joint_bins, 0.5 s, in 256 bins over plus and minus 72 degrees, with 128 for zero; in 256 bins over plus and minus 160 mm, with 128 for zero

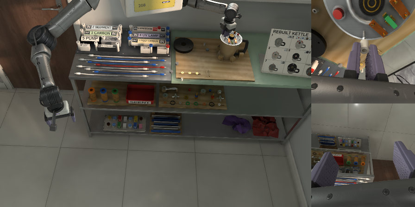R joints 33 62 -36 82 67 -87 8, 490 -539 365, 0 0 -100, 0 -100 0, 94. L joints -44 -1 61 116 37 -90 49, -33 524 235, 0 0 -100, 98 22 0, 13. Torso joints 693. Base. Camera 1278 -337 1456, -57 17 -80, 26 97 2

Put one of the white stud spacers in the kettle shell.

128 128 128 128 128 128 128 255 129 128 127 126 127 130 127 24 128 128 128 128
